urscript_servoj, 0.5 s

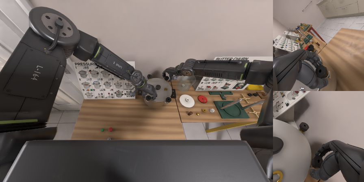R joints 95 53 -123 99 66 -28 35, 553 -224 163, -2 -1 -100, 88 47 -2, 37, tips 12 15 104, 20 65 105, 5 64 105, -8 34 52, -18 33 46. L joints 106 5 -137 102 -33 11 124, 393 -79 165, 0 1 -100, 14 99 1, 38, tips 13 -13 105, 20 -64 105, 6 -63 105, -8 -34 50, -18 -34 44. Torso joints 875. Base. Head 0 58. Camera 123 -2 681, 53 0 -85, 0 -100 0
servoj([1.6594, 0.9174, -2.1540, 1.7265, 1.1508, -0.4827, 0.6048]) # right
rq_move(137) # right
set_thumb([0.012, 0.015, 0.104]) # right
set_index([0.020, 0.065, 0.105]) # right
set_middle([0.005, 0.064, 0.105]) # right
set_ring([-0.008, 0.034, 0.052]) # right
set_little([-0.018, 0.033, 0.046]) # right
servoj([1.8562, 0.0831, -2.3896, 1.7788, -0.5752, 0.1841, 2.1716]) # left
rq_move(135) # left
set_thumb([0.013, -0.013, 0.105]) # left
set_index([0.020, -0.064, 0.105]) # left
set_middle([0.006, -0.063, 0.105]) # left
set_ring([-0.008, -0.034, 0.050]) # left
set_little([-0.018, -0.034, 0.044]) # left
set_torso([0.875])
set_base([0.000, 0.000, 0.0000])
set_head([-0.0014, 1.0121])

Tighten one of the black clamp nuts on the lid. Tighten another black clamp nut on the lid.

servoj([1.4128, 0.8617, -1.7782, 1.3461, 2.1461, -0.8550, -1.1380]) # right
rq_move(136) # right
set_thumb([0.012, 0.014, 0.104]) # right
set_index([0.020, 0.064, 0.105]) # right
set_ring([-0.008, 0.034, 0.055]) # right
set_little([-0.018, 0.033, 0.049]) # right
servoj([2.0638, -0.1824, -2.5493, 2.0280, 0.2096, -0.5200, 2.3719]) # left
rq_move(138) # left
set_thumb([0.013, -0.015, 0.105]) # left
set_middle([0.006, -0.064, 0.105]) # left
set_ring([-0.008, -0.034, 0.055]) # left
set_little([-0.018, -0.033, 0.049]) # left
set_torso([0.874])
set_base([0.000, 0.000, 0.0001])
